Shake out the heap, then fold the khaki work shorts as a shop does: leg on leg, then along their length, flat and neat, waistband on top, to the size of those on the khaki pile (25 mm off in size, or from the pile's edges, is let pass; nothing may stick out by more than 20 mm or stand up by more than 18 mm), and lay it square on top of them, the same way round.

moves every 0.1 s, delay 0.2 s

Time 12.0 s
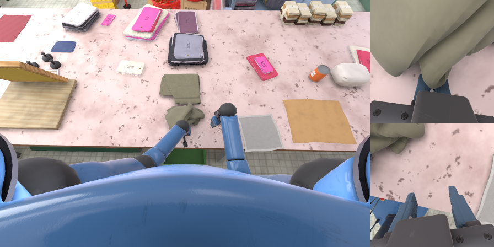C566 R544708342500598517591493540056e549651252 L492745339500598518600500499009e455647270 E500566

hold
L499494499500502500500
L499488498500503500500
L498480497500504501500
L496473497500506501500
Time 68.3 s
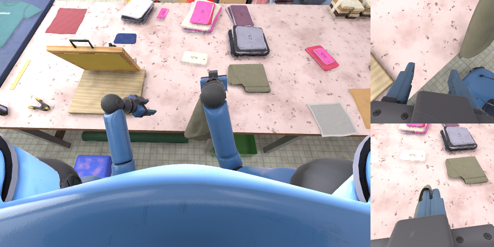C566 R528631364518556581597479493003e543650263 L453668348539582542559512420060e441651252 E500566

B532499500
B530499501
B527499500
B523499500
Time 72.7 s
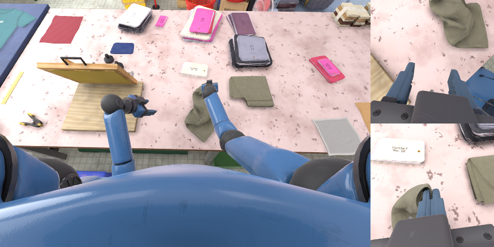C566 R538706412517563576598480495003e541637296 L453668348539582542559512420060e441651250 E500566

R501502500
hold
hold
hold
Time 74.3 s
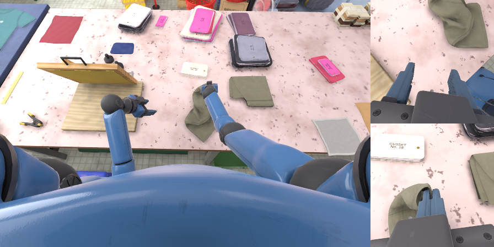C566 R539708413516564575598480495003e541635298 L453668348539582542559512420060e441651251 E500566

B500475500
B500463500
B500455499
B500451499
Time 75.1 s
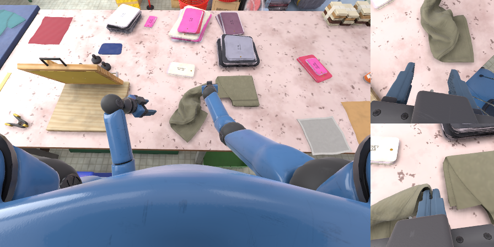C566 R537709413516564575598481496003e538635298 L451668348539582542559513420060e438651251 E500566

hold
hold
hold
hold
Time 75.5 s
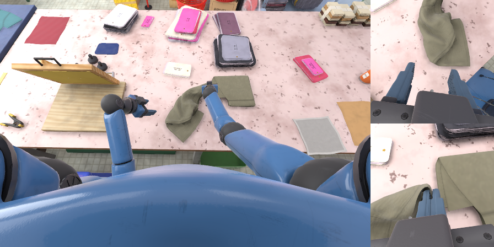C566 R539708413516564575598480495003e541635298 L453668348539582542559512420060e442651251 E500566

hold
hold
hold
hold
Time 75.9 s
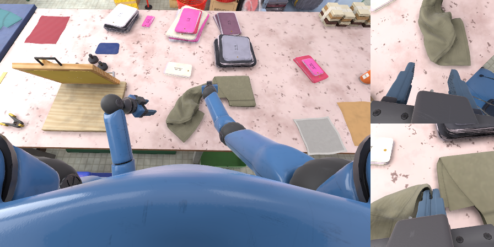C566 R538709413516564575598481495003e540635298 L452668348539582542559512420060e440651251 E500566

hold
hold
hold
hold
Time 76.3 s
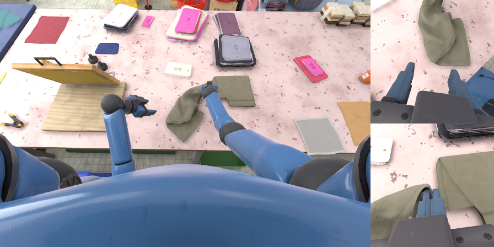C566 R539708413516564575598480495003e541635298 L453668348539582542559512420060e442651251 E500566

hold
L500501500
Re500504498 L499502500
Re501508496 L499504499
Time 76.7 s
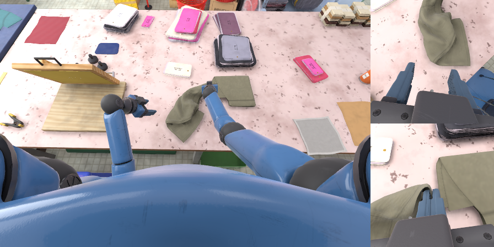C566 R539709413516564575598481495003e540635298 L452668348539582542559512420060e441651251 E500566

R500499500e501511495 L500506500e500507500
Re501512494 L501508500e500509500
Re501515494 L501510500e500510500
Re501517493 L500512500e500512500
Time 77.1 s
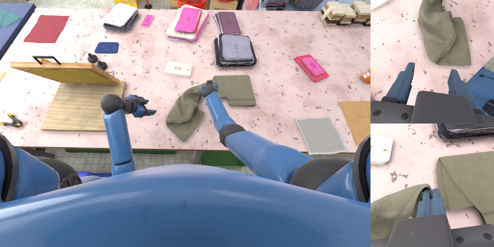C566 R539705413516564575598480496003e541636296 L453668348539582542559512420060e441651251 E500566

Re501518493 L500513500e500514500
Re501519493 L500514499e500515500
Re501521494 L500516499e500517500
R500499499e501522494 L500518500e500518500
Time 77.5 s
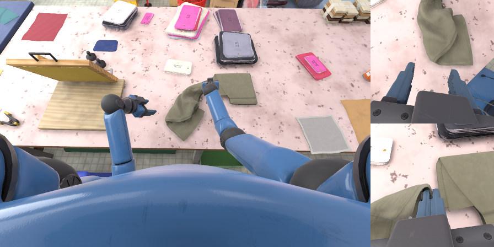C566 R539699413516564575598481495003e542638293 L453668348539582542559512420060e441651250 E500566

Re501522494 L500518500e500519500
Re501522496 L500519500e500519500
R500499500e501522497 L500520500e500520500
Re500522497 L500521500e500520499
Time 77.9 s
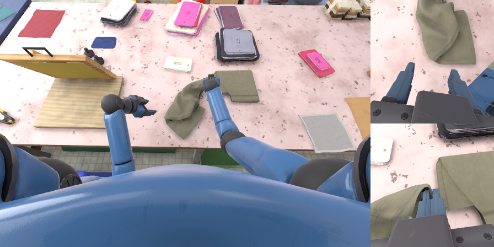C566 R539691413516564575598480495003e542640291 L453668348539582542559512420060e441651250 E500566

Re500521498 L500522499e500520499
Re500520499 L500522499e500520499
Re500520500 L500522500e500520499
Re500520500 L500521500e500520499
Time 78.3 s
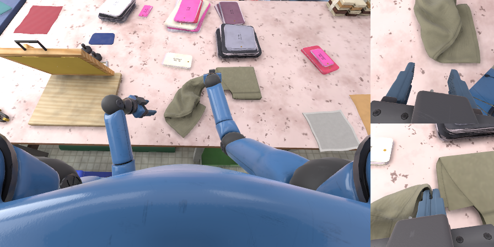C566 R539682413516564575598481495003e542640290 L453669348539582542559512420060e441651250 E500566

Re500520501 L500520499e500520500
Re500520501 L500520499e500520500
Re500519502 L500519500e500520500
Re500519502 L500519500e500520501
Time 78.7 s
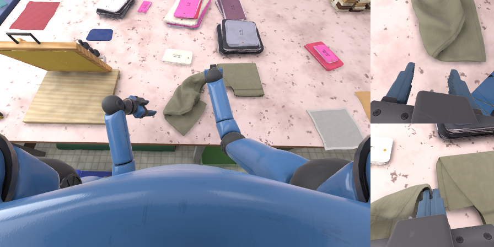C566 R539673413516564575598481496003e542640290 L453670348539582542559512420060e441651250 E500566

R500500500e500519503 L500518500e500520501
Re500519503 L500517500e500520501
Re499518503 L500516500e500520501
Re499518504 L500515500e500520502
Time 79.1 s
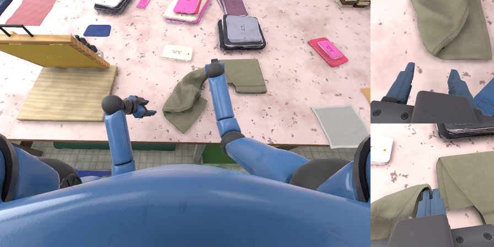C566 R539664413516564575598481495003e542640291 L453669348539582542559512420060e441651250 E500566

Re499515503 L500513500e500517501
R500500500e500511503 L500512500e500513500
Re500508502 L500510500e500510500
Re500507502 L500509499e500508500
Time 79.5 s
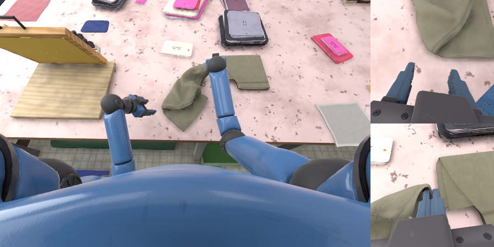C566 R539657413516564575598480495003e542639292 L453668348539582542559512420060e441651251 E500566

L500507499e500507500
L500505500e500505500
hold
hold
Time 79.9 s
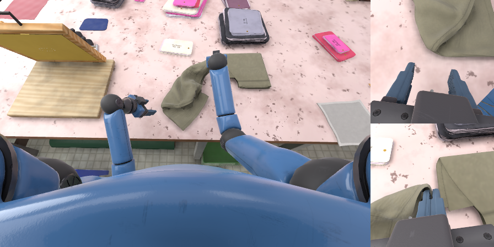C566 R539653413516564575598480495003e542638293 L453668348539582542559512420060e441651251 E500566

hold
R500501499500498499500 L500498500500499500492
R500501500500495498500 L501496500499498500500
R501500500500493498500 L502493500499497500500
R502499500499491497500 L503491500499497500500
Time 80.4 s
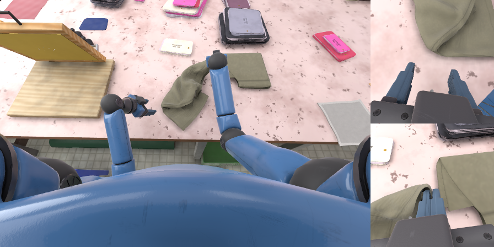C566 R539654413515564575598479498003e542639293 L453667348539582542560512421060e441651251 E500566

R501499500499489496500 L505490501498496500500
R500500500499487495500 L507490502498495500500
R501500499499487495500 L510491502498495500500
R501500499499487495500 L512492503498495500500
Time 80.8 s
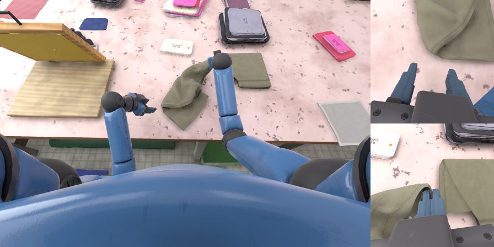C566 R539653413507564576596474512003e544639292 L454663349537583542565510424052e441651253 E500566

R501500499499486495500 L514493504498495499500
R502500500499486495500 L515494504498495499500
R501500500499487495500 L516496504498494500500
R501500499499487495500 L517496505498494500500
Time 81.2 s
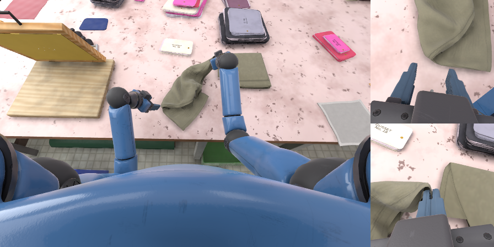C566 R539654413497566575589468532003e547639292 L460660350534584542570507429052e441651256 E500566

R501499499499487495500 L518497506498495500500
R501499499499487495500 L519498505498495499500
R501500499500486495500 L520499505498495499500
R501500499500486496500 L521500506497494500500
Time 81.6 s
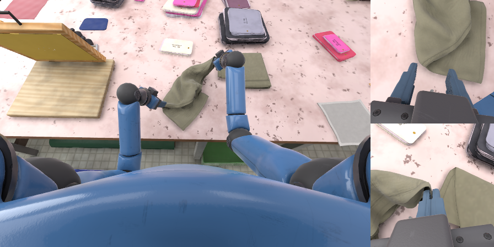C566 R540653413487567573578462549003e549638294 L468659352530586542576505436052e443650260 E500566

R502500499501487497500 L524501508497493500500
R502500499501486498500 L527503510497493500500
R502500499501486499500 L531505511497493501500
R501499499501486499500 L534506512498492501500
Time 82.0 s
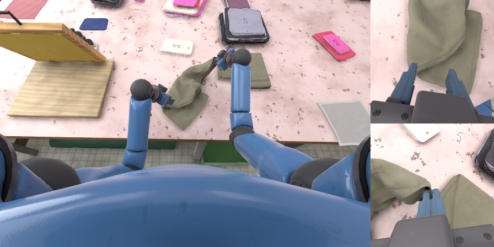C566 R540654412476568569564457564003e552637295 L478659355526587541582503443052e446649266 E500566

R501500499501486499500 L537507514498492500500
R501500498501486499500 L539508515497493500500
R502499498501487498500 L537508514497494500500
R501499498501489498500 L533508512498494500500
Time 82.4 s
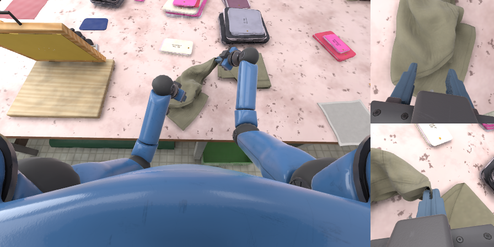C566 R541654412462567564548455576003e555635298 L494662361520589540589501454052e454646274 E500566

R501500499501492499500 L525506509499496500500
R500500499501495500500 L517504506499497499500
R500499499500497500500 L509502503
R500499499
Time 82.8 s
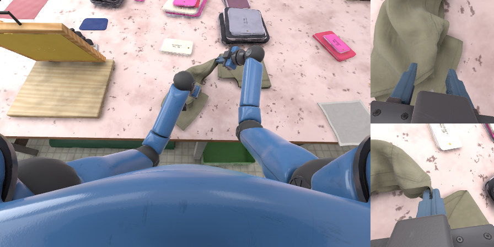C566 R541654411454567559535453581003e557634300 L507666366516591539592500461052e460643280 E500566

hold
hold
hold
R500500500
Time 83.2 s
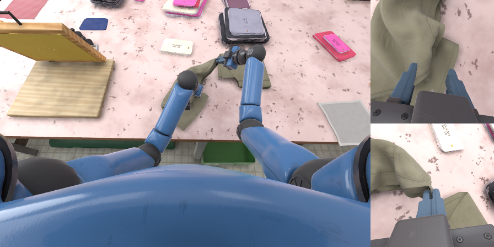C566 R542654411453567558534453582003e557633300 L508666366517591539592500462052e461643280 E500566

R500501500
hold
hold
hold
L500503501
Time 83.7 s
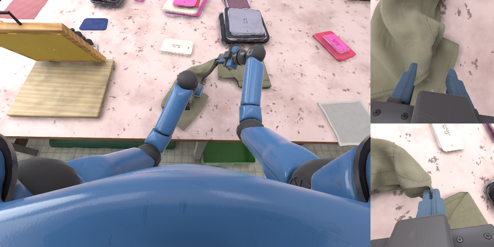C566 R541654411454567558534454582003e557633300 L508666366517591539592500461052e460643280 E500566

L501507503
L502511505
L502514507
L503517508
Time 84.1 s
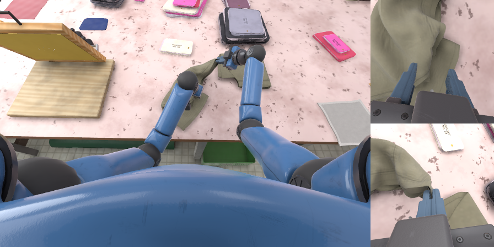C566 R541654411454567558534454582003e557633300 L509669368517591539592500461052e460643280 E500566

L503520509
L503521509
L503520509
L503518509
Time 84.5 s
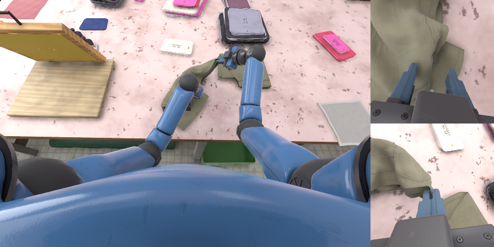C566 R541654411454567558534454582003e557633300 L510678372517591539592500461052e461642282 E500566

L503515507
L502512505
L501508504
L500504502
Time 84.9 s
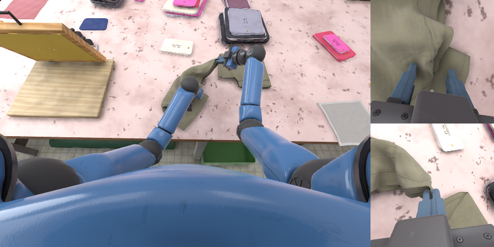C566 R541654411454567558534453582003e557633300 L511685375517591539592500461052e462641284 E500566

hold
hold
hold
hold
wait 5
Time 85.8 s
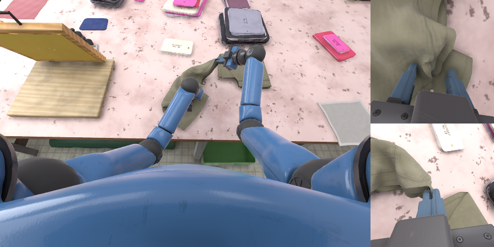C566 R541654411454567558534453582003e557633301 L511686376517591539592500461052e462641284 E500566

L500500500500500500497
L500501500500500500496
L501502500
L501503499
L500502499500500500497
hold
L501501500500500500497
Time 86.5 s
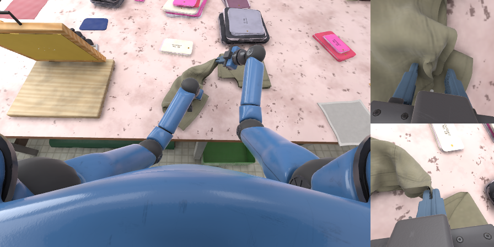C566 R541654411454567558534453582003e557633301 L511687375516591539592500462045e462641284 E500566

hold
L501501500500500500497
hold
L500500499500500499497
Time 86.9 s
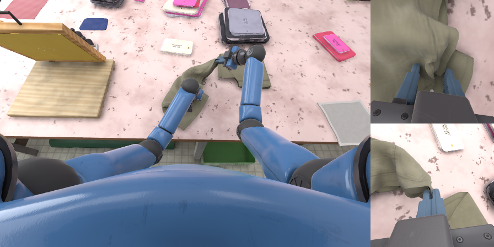C566 R541654411454567558534453582003e557633301 L511687375516591539592501462042e462641284 E500566

hold
L501501500499501500497
hold
L500501500500500500497
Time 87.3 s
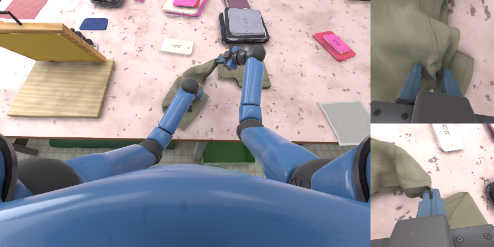C566 R541654411454567558534453582003e557633301 L511687375516590539592500462033e462641284 E500566

hold
L501500499500500499497
hold
L500501500500500500497
